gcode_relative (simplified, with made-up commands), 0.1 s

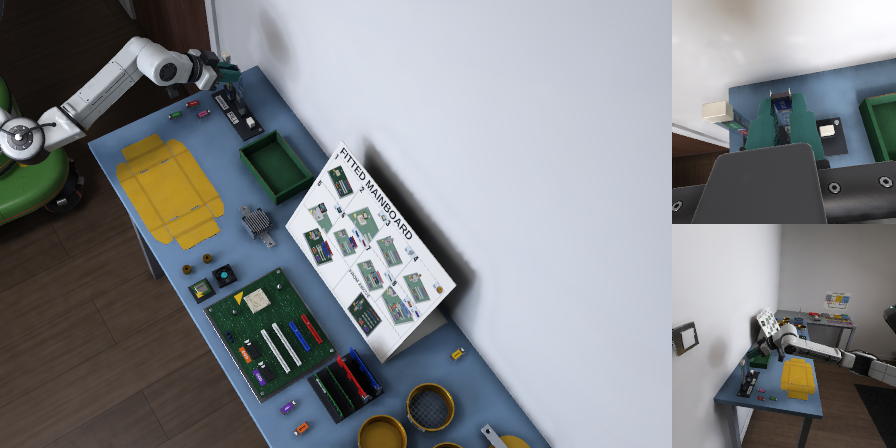R 630 705 983, -5 80 -60, 100 6 0, 15. Base. Camera 1763 242 2425, -39 29 -88, 51 86 6

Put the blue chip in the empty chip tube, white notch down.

G91 G1 X0.0 Y0.1 Z-0.4 A0.2 B-0.1 C0.0 S29.9
